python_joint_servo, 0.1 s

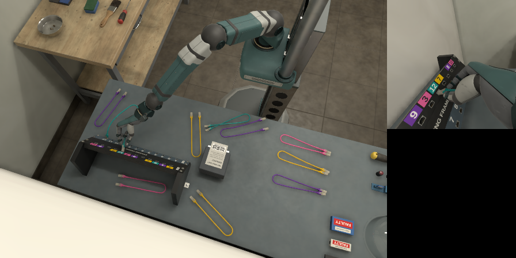R joints -51 62 65 -8 69, 547 671 981, -7 82 -57, 100 6 -4, 0, tips 15 36 124, 16 59 126, 6 44 73. Torso joints 664. Base. Camera 78 934 2090, 16 -35 -93, -95 -30 -5
arm.servo_j([-0.899, 1.075, 1.139, -0.140, 1.205])
arm.gripper.move(0.000)
arm.move_thumb(0.015, 0.036, 0.124)
arm.move_index(0.016, 0.059, 0.126)
arm.move_middle(0.006, 0.044, 0.073)
torso.move(0.664)
base.move(0.000, 0.000, 0.000)

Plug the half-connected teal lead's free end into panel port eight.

arm.servo_j([-0.900, 1.076, 1.138, -0.141, 1.205])
arm.move_thumb(0.016, 0.045, 0.121)
arm.move_index(0.018, 0.047, 0.122)
arm.move_middle(0.006, 0.044, 0.070)
